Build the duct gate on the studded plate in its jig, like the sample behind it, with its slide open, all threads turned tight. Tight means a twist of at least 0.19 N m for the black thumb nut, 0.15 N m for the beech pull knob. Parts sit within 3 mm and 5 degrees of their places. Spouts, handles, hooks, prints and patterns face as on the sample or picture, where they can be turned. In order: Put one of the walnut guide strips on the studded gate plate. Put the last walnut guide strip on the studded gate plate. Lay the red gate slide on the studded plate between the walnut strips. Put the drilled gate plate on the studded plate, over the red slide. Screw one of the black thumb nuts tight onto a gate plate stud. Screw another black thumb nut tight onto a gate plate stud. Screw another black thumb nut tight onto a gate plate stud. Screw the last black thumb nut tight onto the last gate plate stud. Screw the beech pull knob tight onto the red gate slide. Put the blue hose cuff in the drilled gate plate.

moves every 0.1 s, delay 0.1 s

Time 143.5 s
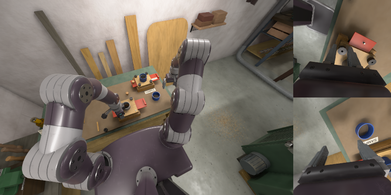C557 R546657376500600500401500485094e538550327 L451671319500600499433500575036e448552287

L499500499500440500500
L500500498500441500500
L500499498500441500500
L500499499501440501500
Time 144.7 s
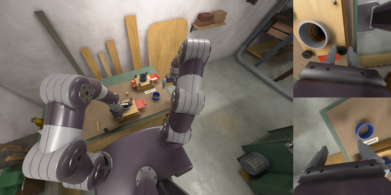C557 R546657376500600500401500485094e539550327 L451671319500600499517499402036e448552288

L499499498500442500500
Re500499500 L500499499501447501500e500502496
L500500499501457501500
L500499499500475500500
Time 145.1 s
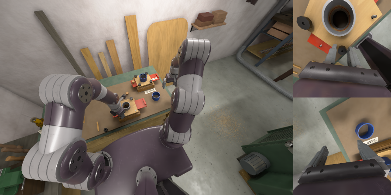C557 R546657376500600500401500485094e539550327 L451671319500600499584500445036e448552287

L499499499500491500500
hold
L500500498500500500500
hold
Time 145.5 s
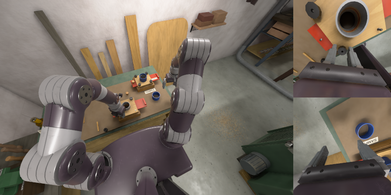C557 R546657376500600500401500485094e539550327 L451671319500600499594500466036e448552286

L500499499500503500464
L499499499500517500500
L499499499500533500500
L499499499500547500500
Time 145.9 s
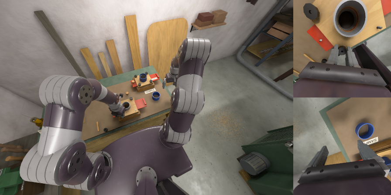C557 R546657376500600500401500485094e539550327 L451671319500600499590500457026e448552287

L500499499500556499500
L500499499500559499500
L500499499500559499500
L500499499500560499500
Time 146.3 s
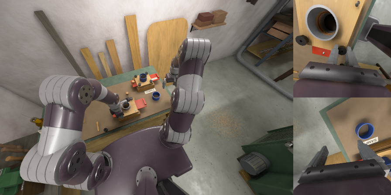C557 R546657376500600500401500485094e539550327 L451671319499600500537500407026e448552287

L500499499500560499500
L500499499499560499500
L500499499499559499500
L500499499499560499500
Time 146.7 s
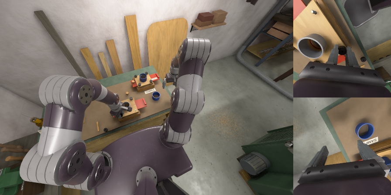C557 R546657376500600500401500485094e539550327 L451671319499600500454500411026e448552286

L500500498499560500500
L499500498499559500500
L499500498499559500500
L499499499499560500500
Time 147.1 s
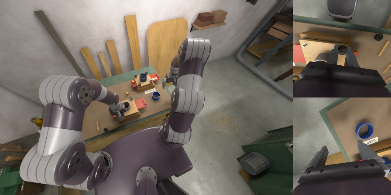C557 R546657376500600500401500485094e539550328 L451671319500600500403500477026e448552286

L500499498499560500500
L500499498499560500500
L499499499499560500500
L499499499499560500500
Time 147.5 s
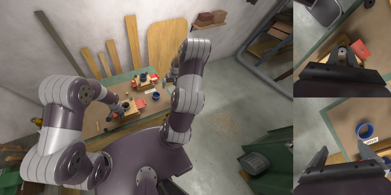C557 R546657376500600500401500485094e539550327 L451671319500600500419500559026e448552286

L499500499500560500500
L499500499500560500500
L499499499500559500500
L499499499500560500500
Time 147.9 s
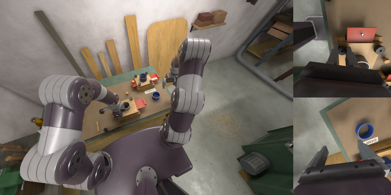C557 R546657376500600500401500485094e538550328 L451671319500600500492500600026e448552287

L499499499500560500500
L499499499500560500500
L500499499500558500500
L500499499500553500500
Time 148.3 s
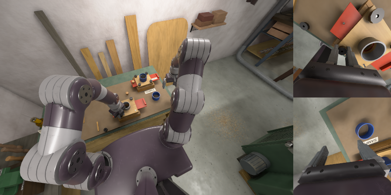C557 R546657376500600500401500485094e538550328 L451671319500600500570500571026e448552287

L499499499500544500500
L499499499500526500500
hold
hold
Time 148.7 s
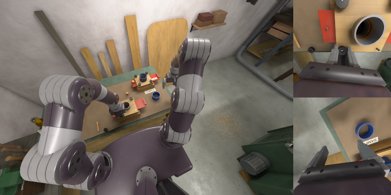C557 R546657376500600500401500485094e538550328 L451671319500600499598500518026e448552287

hold
L500499499500483500510
L500499499500465500500
L500499499500452500500
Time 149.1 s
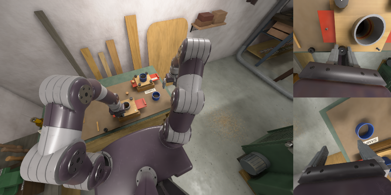C557 R546657376500600500401500485094e539550328 L451671319500600500597500525036e448552287

L499500499500445500500
L499500498500441501500
L499499498500440501500
L500499499500440500500
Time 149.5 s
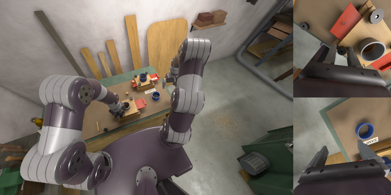C557 R546657376500600500401500485094e539550327 L451671319500600500553501585036e448552287

L500499499500440500500
L499500499500441500500
L499499499500441500500
L500499498500440500500
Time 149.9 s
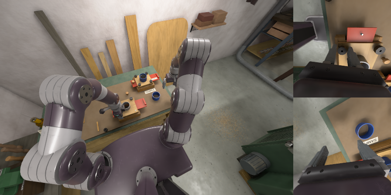C557 R546657376500600500401500485094e539550327 L451671319500600499470500596036e448552287

L500499498500440500500
L500500499500440500500
L499500499500440500500
L499499499500440500500
